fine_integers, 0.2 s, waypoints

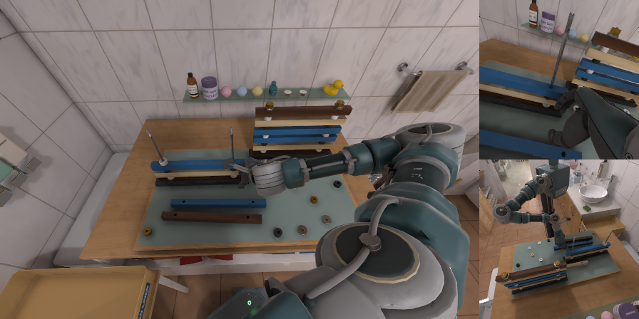R 422 -245 976, 23 26 -94, 74 -67 0, 40, tips 15 19 124, 24 74 126, 6 74 125, -10 40 66, -22 39 59. Base. Head -32 50. Camera 118 -46 1515, 55 -34 -76, -53 -85 0
42247,-24475,97612,-27015,-12023,-4852,4016,1495,1920,12430,2427,7430,12578,644,7441,12511,-970,4030,6578,-2155,3939,5936,0,0,0,-5587,8655

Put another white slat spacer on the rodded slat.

39200,-29406,96080,-26837,-12405,-4826,3994,1503,1918,12431,2424,7436,12575,641,7511,12508,-975,4078,6534,-2139,3940,5941,-45,-66,-6,-5532,8667
